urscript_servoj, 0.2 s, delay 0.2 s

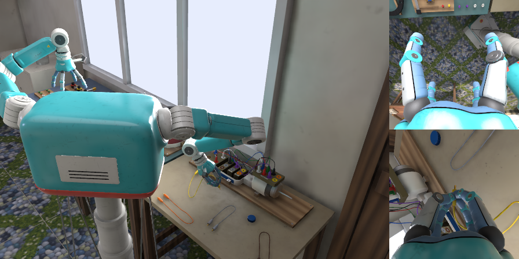R joints 37 68 -83 127 46 -101 25, 222 -425 101, -12 -56 -82, 60 62 -51, 2, tips 0 -1 121, 6 0 123, 0 14 120, -13 0 120. L joints 78 62 -41 108 -77 115 -24, 406 259 474, 1 0 -100, 0 -100 0, 126, tips 0 73 123, 73 0 123, 0 -73 123, -73 0 123. Torso joints 569. Base. Camera -930 -368 1046, 86 4 -50, 5 -100 2
servoj([0.6449, 1.1930, -1.4486, 2.2226, 0.7994, -1.7602, 0.4448]) # right
rq_move(251) # right
set_thumb([0.000, -0.001, 0.121]) # right
set_index([0.006, 0.000, 0.123]) # right
set_middle([0.000, 0.014, 0.120]) # right
set_ring([-0.013, 0.000, 0.120]) # right
servoj([1.3691, 1.0856, -0.7214, 1.8856, -1.3367, 2.0103, -0.4190]) # left
rq_move(0) # left
set_thumb([0.000, 0.073, 0.123]) # left
set_index([0.073, 0.000, 0.123]) # left
set_middle([0.000, -0.073, 0.123]) # left
set_ring([-0.073, 0.000, 0.123]) # left
set_torso([0.569])
set_base([0.000, 0.000, 0.0000])

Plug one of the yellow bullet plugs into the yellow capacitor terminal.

servoj([0.5661, 1.3303, -1.3258, 2.2278, 0.5750, -1.6138, 0.7971]) # right
rq_move(255) # right
set_thumb([0.000, 0.020, 0.104]) # right
set_index([-0.026, 0.000, 0.093]) # right
set_middle([0.000, -0.013, 0.100]) # right
set_ring([0.012, 0.000, 0.101]) # right
